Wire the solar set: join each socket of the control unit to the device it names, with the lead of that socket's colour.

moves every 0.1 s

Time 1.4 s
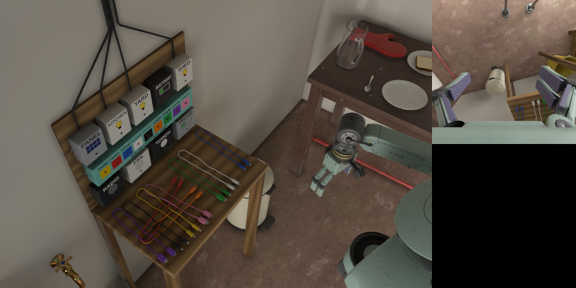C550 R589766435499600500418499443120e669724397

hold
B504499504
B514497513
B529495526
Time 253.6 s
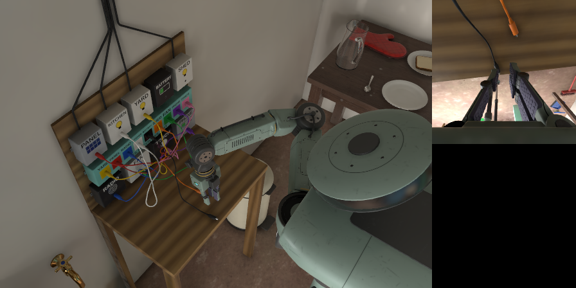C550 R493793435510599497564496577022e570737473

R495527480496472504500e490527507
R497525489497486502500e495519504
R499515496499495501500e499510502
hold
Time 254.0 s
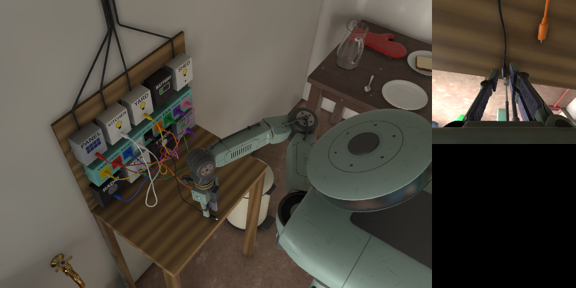C550 R492801431508600495547500588022e567745475

hold
hold
hold
hold
R500500501
hold
R500500501
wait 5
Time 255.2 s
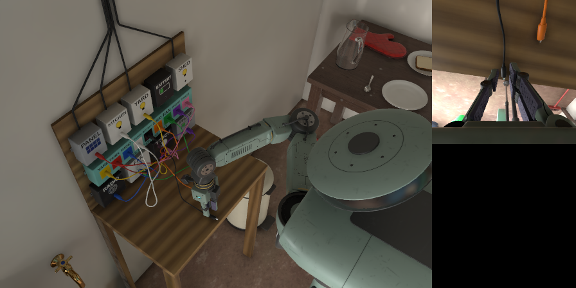C550 R492801431508600496547500588022e567745475

R501508500500499500500
R502516500
R502521500500499501500
R500518500
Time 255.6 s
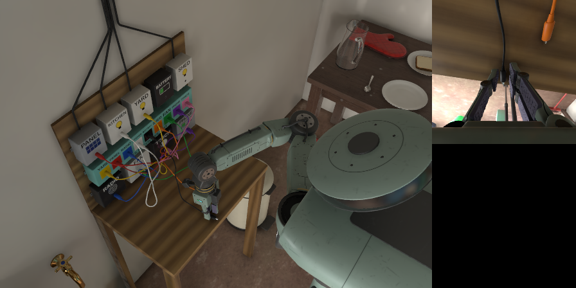C550 R492807431507600496546501589022e568748475

R500511500
hold
R500501500500500500478
hold
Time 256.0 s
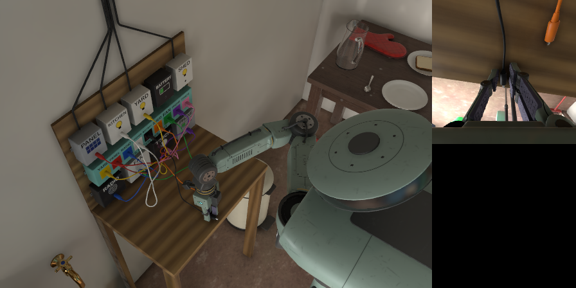C550 R492809431507600496546500589021e568750476

hold
hold
hold
hold
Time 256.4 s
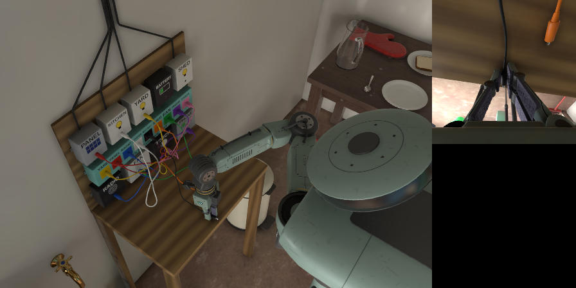C550 R492809431507600496546501589012e568750476

hold
hold
hold
hold
R500490500e498491498
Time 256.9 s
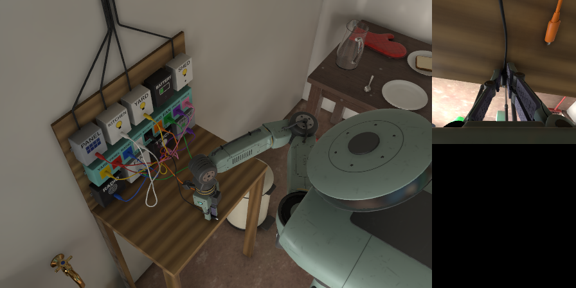C550 R492809431507600496546501589011e568750476

R498479501
R492465506
R484457513e490480499
R478451519500504499500e485474498
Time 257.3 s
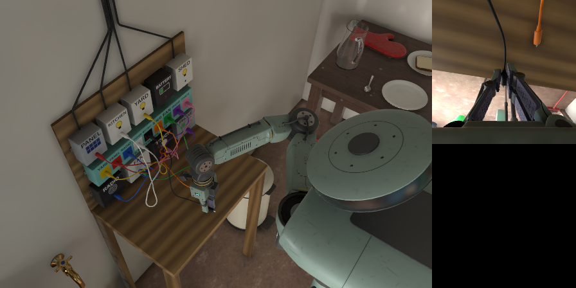C550 R489796434507600496546501589011e566743475

R477451523500511499500e485472496
R480456526500525500500e493473494
R485462529500538500500e502474493
R491470528500544500500e508474491
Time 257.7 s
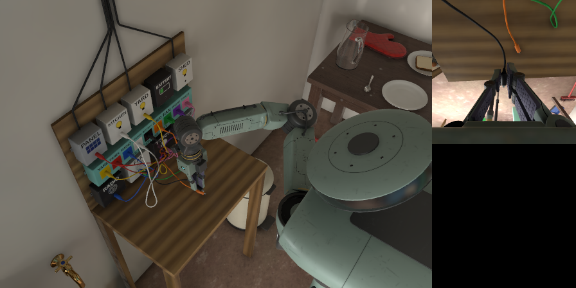C550 R481778444506600493571501570011e563732473

R493474528501546500500e510474490
R494475527501547500500e509474489
R494474527500547500500
R494474528500548501500e503489495
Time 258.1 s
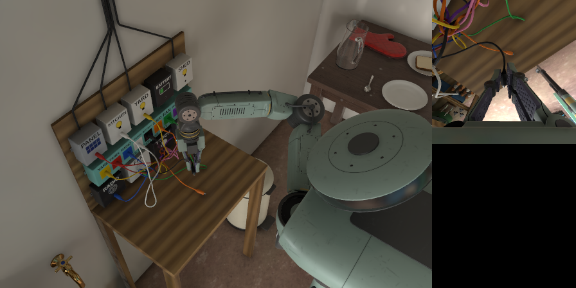C550 R478767455501600491599500511011e566722469

R493475527500547501500
R493475527500547500500e498494498
R494474527500547500500e496490496
R494475526501546500500e494495498
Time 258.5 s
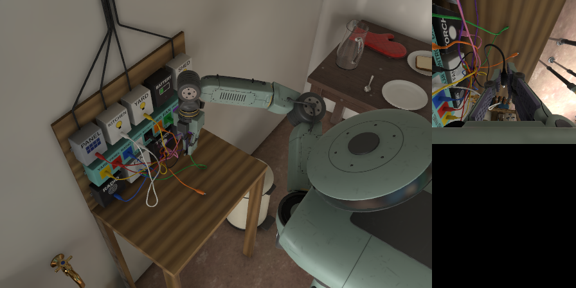C550 R476758465496600492589500455011e566719468

R493474527501547500500e492491496
R493474527500547500500e491489496
R494475527500547500500e489489496
R494475527500547500500e488488495
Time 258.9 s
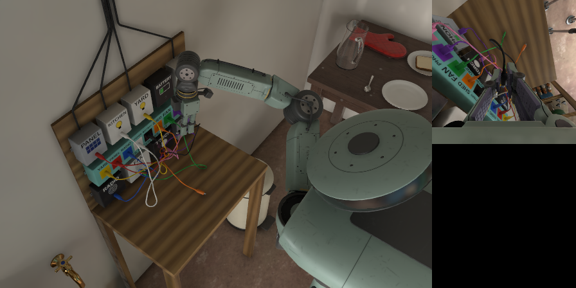C550 R473746477492600497535500406011e562715466

R494474527501547500500e484491496
R494474527501548500500
R493476527501546500500
R491485527501541501500e478495497
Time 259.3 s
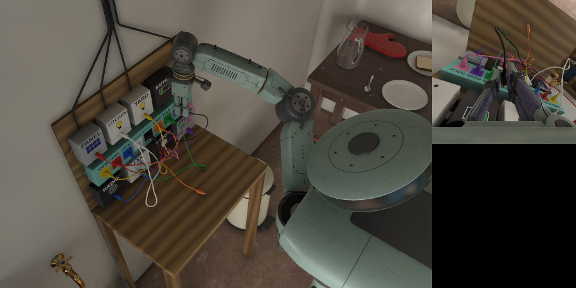C550 R471736488492600503470500405011e555711464

R489495526501535501500e477502501
R486506521500522500500
R486509515
R490507507
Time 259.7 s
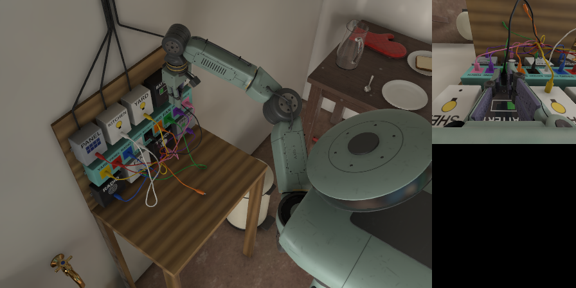C550 R465736497494600505440500420011e546712464

hold
hold
hold
hold
hold
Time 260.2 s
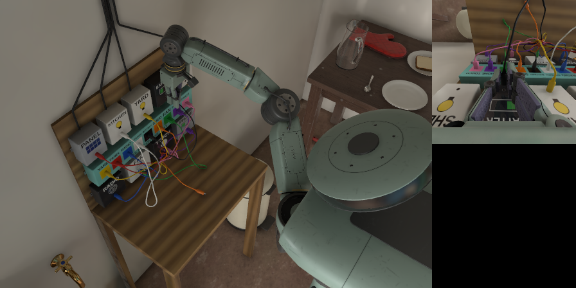C550 R464737498493600506441500420011e545713464

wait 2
R499501501
R498501502
R496501503
R496501503
